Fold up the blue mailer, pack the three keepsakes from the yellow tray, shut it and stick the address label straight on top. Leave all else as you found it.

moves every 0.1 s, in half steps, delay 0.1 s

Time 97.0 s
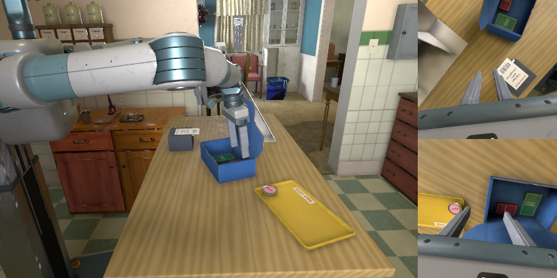C523 R524603458512599504469500595086e481516379 L490583554519597482433499426030e406521612

R528500411494454511500
R530500446495432504500e497514485
R534500466497418501500e501514498
R534502477498410499500e503516506
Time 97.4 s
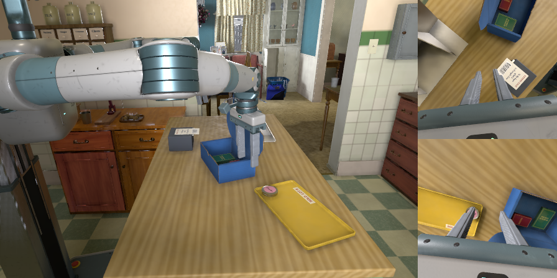C523 R529603441505600503451500587064e479518369 L490583554519597483433500426030e406521612

R539502482500406500500e506518514
R540502487500404500500e509522523
R543502491500404500500e509520530
R543502495499406497500e511520535
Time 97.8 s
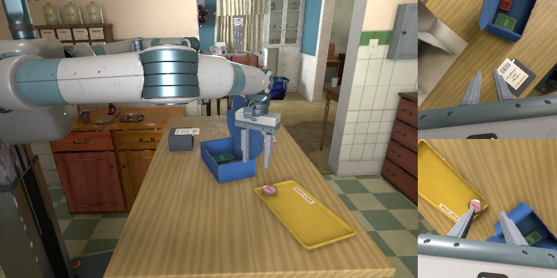C523 R535604438502600505414499551064e479520370 L490583554519597482433500426030e406521612

R542504497499406497500e513524540
R538508497499406497500e514524543
R533516497501410498500e514528543
R527544496501432498500e511538540
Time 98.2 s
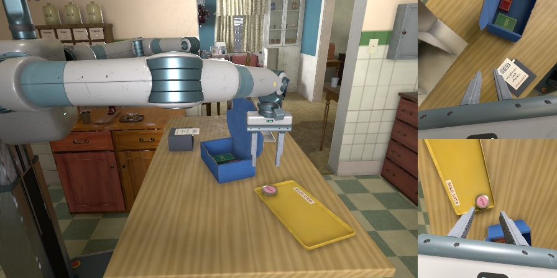C523 R542605437500600505400500501064e481524375 L490583554519597482433500426030e406521612

R522570496501460498500e511548540
R515584497
R508580497
R501556498
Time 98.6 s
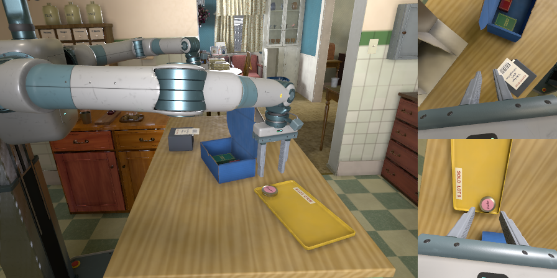C523 R546614437498600505404500471064e482530380 L490583554519597483433500426030e406521612

R498528499500498500500
hold
hold
hold
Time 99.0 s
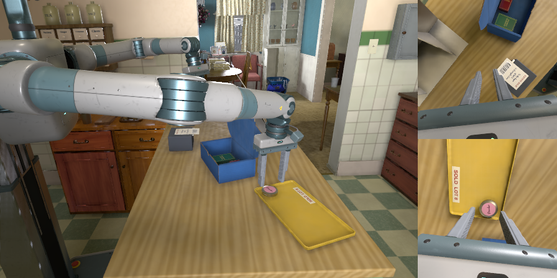C523 R547621437498600505405500470064e482534381 L490583554519597482433500426030e406521612

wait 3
R497498501
hold
hold
R496510498
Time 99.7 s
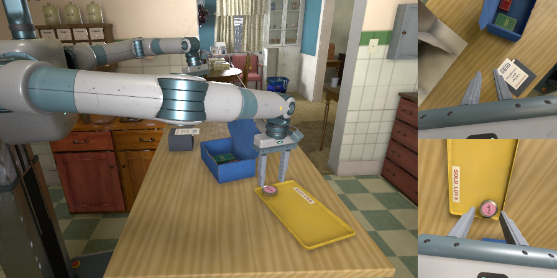C523 R547621437498600505405500470064e483534381 L490583554519597482433500426030e406521612

R496522498
R496532498
R498534499
R498534499
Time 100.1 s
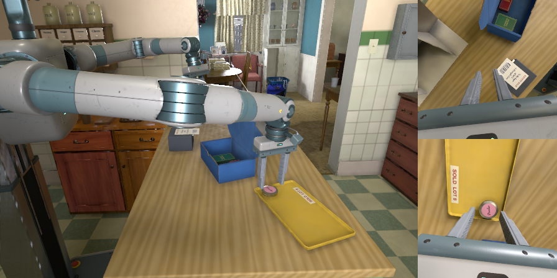C523 R547624437498600505405500470064e482536382 L490583554519597482433500426030e406521612

R498532499
R496522498
R496512498
hold
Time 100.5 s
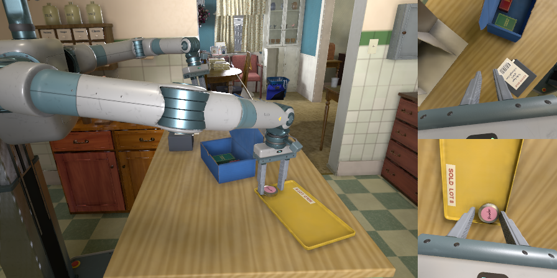C523 R547630437498600505405500470064e482539383 L490583554519597482433499426030e406521612

hold
R498498499501500498497
hold
R498498499500500500497
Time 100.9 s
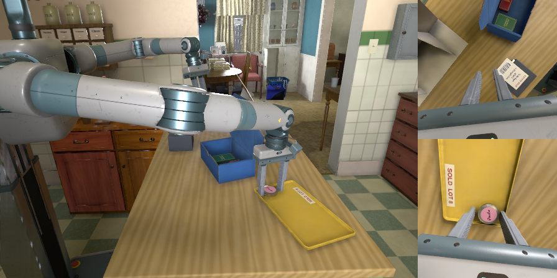C523 R547630437498600505405500470061e482540383 L490583554519597482433500426030e406521612

hold
R496498498500500500497
hold
R496498498500500500497
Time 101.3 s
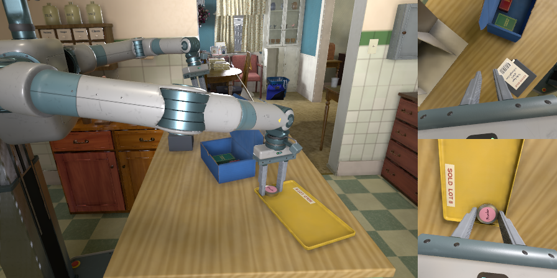C523 R547631437498600505405500470055e482540383 L490583554519597482433500426030e406521612

hold
R498496499500500500497
hold
hold
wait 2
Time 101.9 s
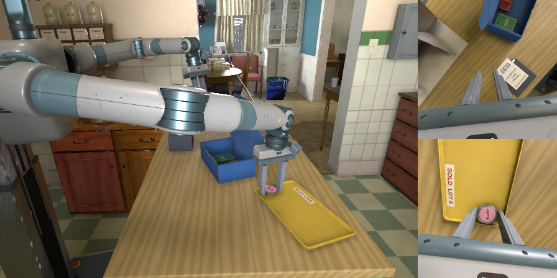C523 R547630437498600505405500470053e482540383 L490583554519597482433499426030e406521612

R498472499
R498444499e501470498
R498408499e503448495
R495388497500502500500e501440489
R483386498500510500500e499440479
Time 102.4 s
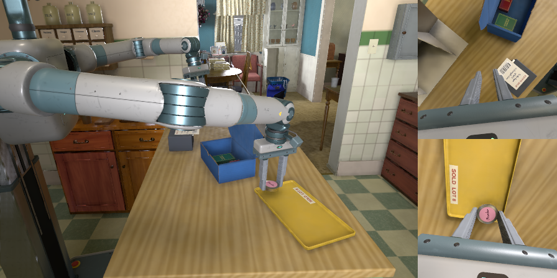C523 R547624437498600505405500470053e482536381 L490583554519597482433499426030e406521612

R471398499500520500500e495442475
R465426502500544500500
R464452499500568500500
R463474501500586500500
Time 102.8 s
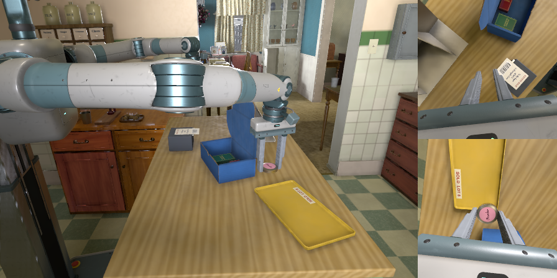C523 R544607437500600505402501480053e481525376 L490583554519597482433499426030e406521612

R462482500500592500500e493480478
R459490501501594503500e492482480
R454492501501596503500
R453496505502596501500
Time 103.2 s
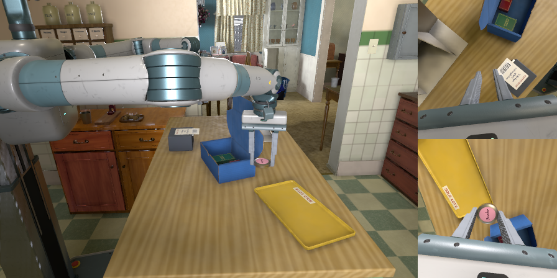C523 R538604437502600505404501529053e480521371 L490583554519597482433499426030e406521612

R452496509500596500500
R452496513500596500500e498484499
R454498519502594501500e503488508
R448500534502580501500e506490519
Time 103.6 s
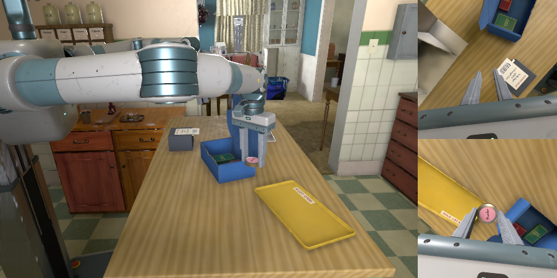C523 R531603439505600503433501574053e479519368 L490583554519597482433499426030e406521612

R441500553502562501500e510494532
R432502586501538503500e517496558
R426504617e523498586
R426506637e525502608
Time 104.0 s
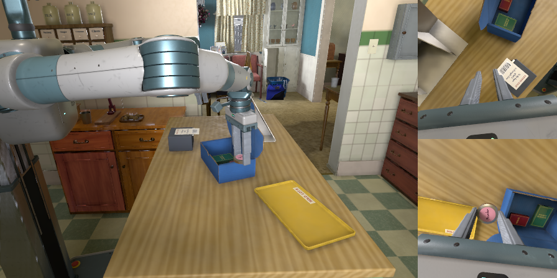C523 R522604447505600502466500594053e480517372 L490583554519597483433500426030e406521612

R429506641500502500500e522502618
R441506622
R453504595
R470502557
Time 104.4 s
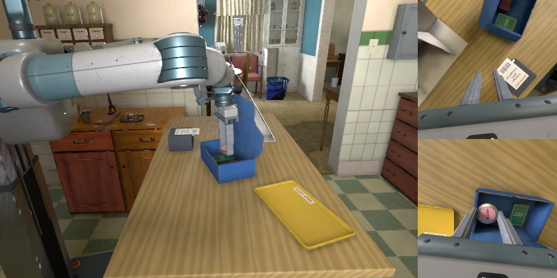C523 R511605469505600501469500595053e483516389 L490584554519597482433499426030e406521612

hold
hold
hold
hold
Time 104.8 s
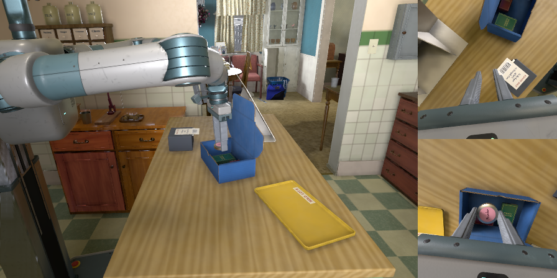C523 R508606476505600501469500595053e484517395 L490583554519597482433499426030e406521612

hold
R509524500
R520554501
R520582501e505556521
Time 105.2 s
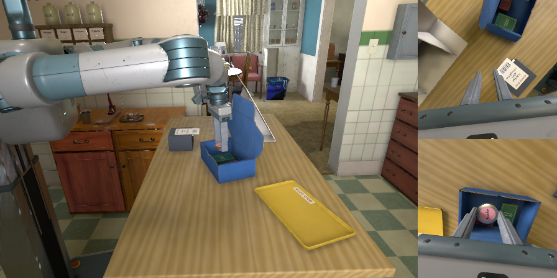C523 R508607477505600502469500595053e484517395 L490583554519597482433499426030e406521612

R518592500e503558520
R510586498e503552520
R504574497
R501558498
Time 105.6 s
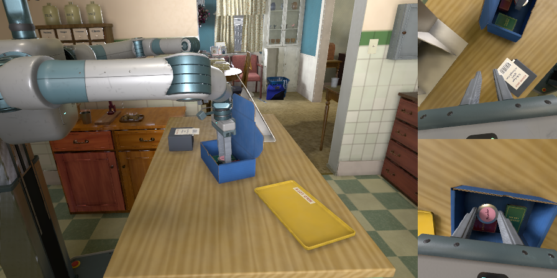C523 R511622477505600502469500595053e485526398 L490584554519597482433499426030e406521612

R497552496
R499534497
R499518497501500498509
hold
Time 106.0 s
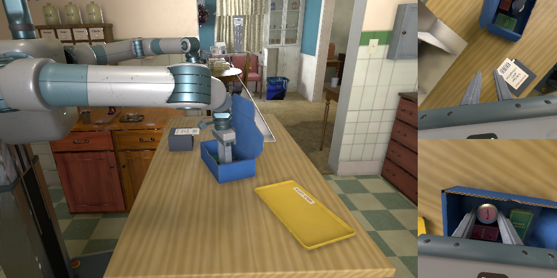C523 R511630477505600502469500595053e485532399 L490583554519597482433499426030e406521612

hold
hold
hold
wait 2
R496464498 L505494491502504501504
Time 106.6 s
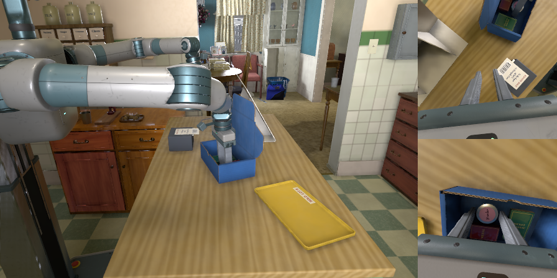C523 R511630477505600502469500595062e485532399 L490583554519597482433499426030e406521612

R495430497 L512490481504508502500
R493392496e499436488 L521484473505512503500
R492374489e498424487 L527480466507514504500
R498368474501500498500 L531478462509518505500
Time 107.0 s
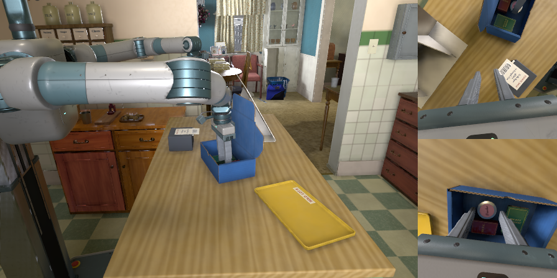C523 R511622477506600502469500595062e485527398 L492582552517597483430500428034e409520610

R503372454501500494500 L536476458509520505500
R516390427505500487500 L538476457509522505500
R528406404507500483472 L539476455511522506500
R539420399507492481500e472458389 L537476456511522506500
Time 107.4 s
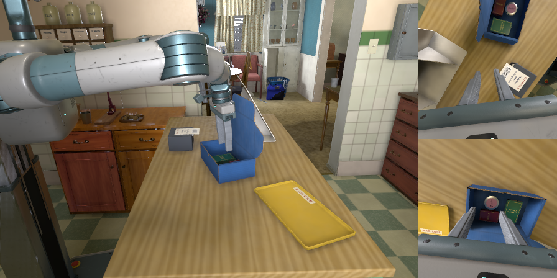C523 R512601471509600503469500595062e483514389 L498579546513598486423501436034e418518603

R547428410507480481500 L537476456512520504500
R551438432510452485500 L538476457510520503500
R549448453510426489500 L537476459510520503500
R552452469509410491500 L539476460509522505500
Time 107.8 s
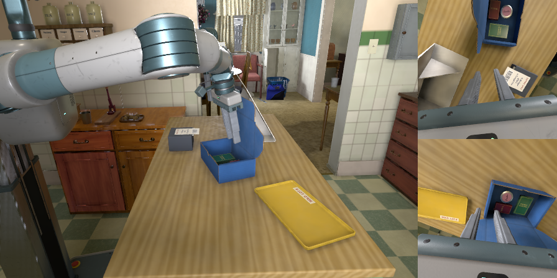C523 R519589456519598510459499591034e478508371 L504576539508599490416502446034e428515594

R554456479509402491500e490520463 L537476459509522505500
R556456484510400494500e499536481 L536476460509520505500
R555456486510400494500e508546502 L536478462509520505500
R555456486510400494500 L536484462509520505500
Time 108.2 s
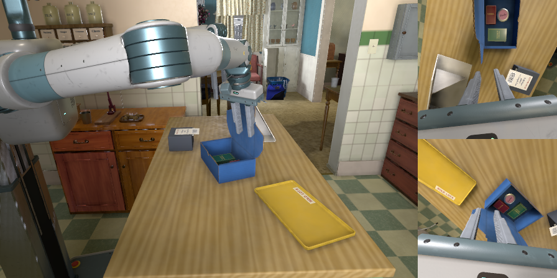C523 R528582452513596524419497558034e476511363 L511572533504600494410502457034e436512583

R553458485511400492500 L536492462511522506500e545490422
R549460487511398492500 L529506470e538496436
R544466489511398492500 L516522482506510501500
R532492499508418493500 L506530492
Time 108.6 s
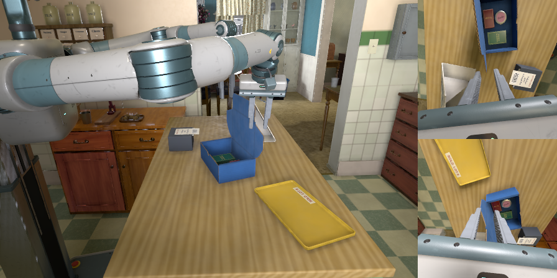C523 R537575449500594533400498505034e478517366 L517571526501600499405500467034e443510572

R519524512505450494500 L501532498
R507536517502476496500 L497522501
L497512501
hold
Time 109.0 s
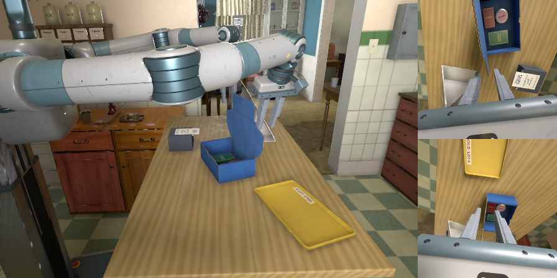C523 R542577450490593535405501470034e481521374 L518576525501600501405501469034e445512570

hold
hold
hold
hold
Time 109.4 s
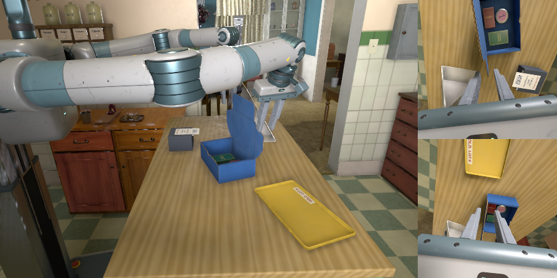C523 R542578450490593535405501469034e481522375 L518576525501600501405501469034e445512570

hold
R496498503
hold
R496498503 L496498503
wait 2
R497498501
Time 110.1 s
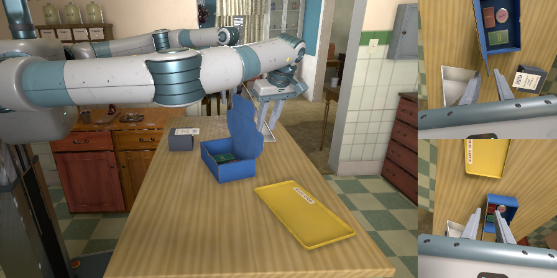C523 R542578451490593535405501469034e481522375 L518576526501600501405501469034e445512570

hold
R498506504 L496508498
R497520510 L498522499497500501500
R496538516499500502500 L498542499
R493554521 L500560500
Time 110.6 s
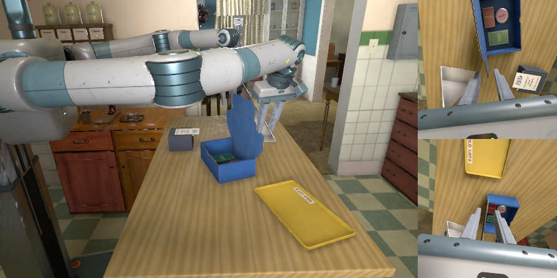C523 R542580452490593535405501469034e481522376 L518578525501600500405501469034e445513571

R492558523e504528522 L497566501
R491556522 L497562501
R491542518 L496546500
R492530511501500498466 L496530500500500500466
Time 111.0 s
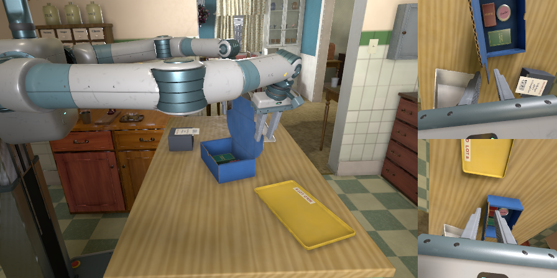C523 R542590455489593534405500469034e482527378 L518589525500600499405500469034e445519571

L497516501
hold
R497502501
L498504499500500500500
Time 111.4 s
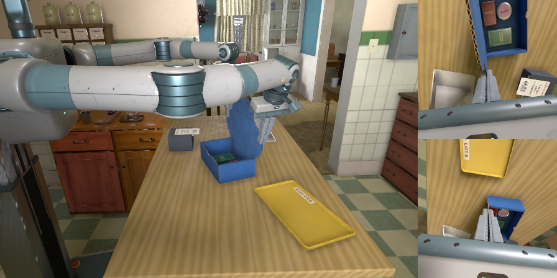C523 R541592456490593534405501469002e482528378 L518591526501600500405500469001e445521571

hold
R497502501
R493502501500508500500 L495504497500492500500
R489502499500520500500 L490504497500480500500
R480502499500542500500 L486504493500458500500e501498498
R471502499500562500500e483490442 L480504490500438500500e500496500
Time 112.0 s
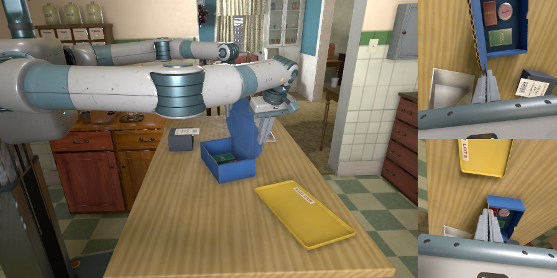C523 R541592456491593535404501473002e482528377 L518591525501600500406501465001e445521572

R463502501500578500500e480482435 L477504483499422502500e501498498
R458502503499588502500e480476442 L476504481499412502500e502496496
R455502508499592502500e484472458 L476504476499406502500
R456502515499594502500 L480504474499404502500
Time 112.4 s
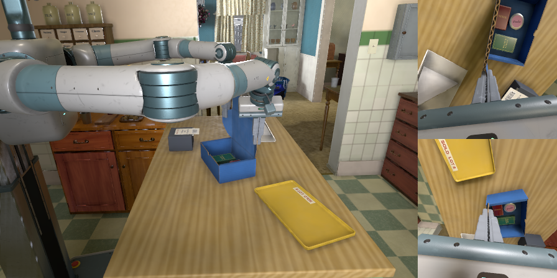C523 R536592456505593536401501512002e478526366 L515591524501600500426501433001e444520573

R459502519499594502500 L484504471499404502500
R462502525499594502500 L486504470499404502500
R465502529499594502500e515508540 L490504468499402502500
R469502533499592502500e522536557 L494504468499404502500
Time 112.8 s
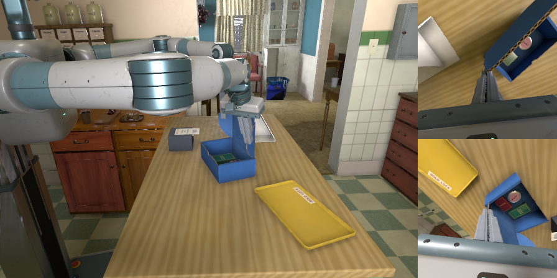C523 R530592458523593529421501561002e477521362 L512591519502600500470500404001e445519572

R473502535501590503500 L498504470499408502500
R478502534501578503500 L500504475497420501500
R483504527502562501500 L498506478498436499500
R484506518503540495500 L492508485501458494500e504500493
